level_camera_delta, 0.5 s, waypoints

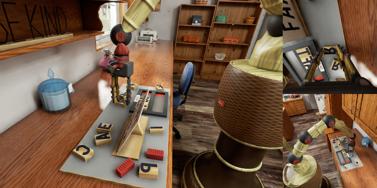R -74 353 633, 0 100 0, -91 0 40, 49. Camera 396, 2 45 89, 100 -4 0

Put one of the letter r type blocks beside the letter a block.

R506475504500499500489
